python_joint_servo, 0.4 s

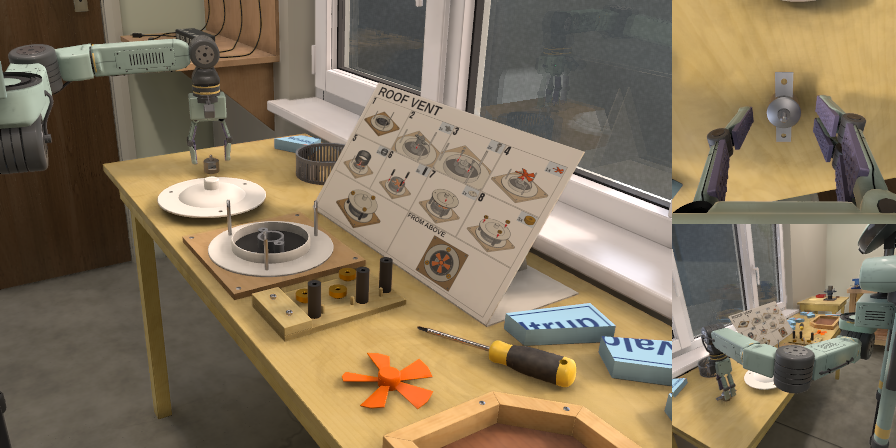R joints -79 98 86 96 82 93 90, 681 273 44, 0 0 -100, -96 29 0, 67. Torso joints 581. Base. Camera 134 -1264 568, 46 79 -40, 86 -50 1
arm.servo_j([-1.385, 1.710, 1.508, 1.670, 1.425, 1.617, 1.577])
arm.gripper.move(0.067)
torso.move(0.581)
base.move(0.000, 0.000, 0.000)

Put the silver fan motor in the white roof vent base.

arm.servo_j([-1.385, 1.706, 1.513, 1.673, 1.430, 1.612, 1.578])
arm.gripper.move(0.053)
